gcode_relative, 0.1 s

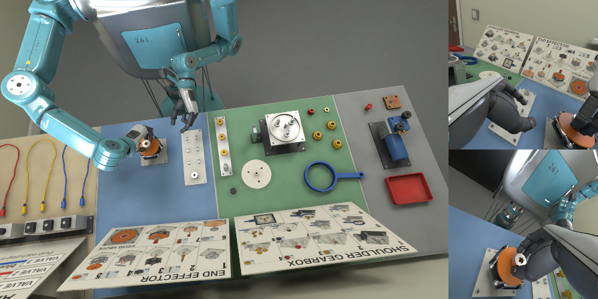R 453 -107 918, -1 1 -100, -88 48 1, 27, tips 16 26 125, 24 68 125, 6 67 125. L 408 18 921, 51 -64 -57, -78 -62 0, 18, tips 15 -24 124, 15 -71 126, 6 -44 74. Base. Camera 817 157 1734, -33 1 -94, 17 98 -5

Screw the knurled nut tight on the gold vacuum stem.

T1 G91 G1 X-0.2 Y-0.1 Z-0.3 A0.1 B-0.1 C-1.4 S23.0
T1 M100 (thumb) 0.4 5.1 -1.8
T1 M100 (index) -1.0 -0.4 -0.5
T1 M100 (middle) 0.0 0.8 -1.4
T2 G91 G1 X0.0 Y0.0 Z0.0 A0.0 B0.0 C0.0 S18.4
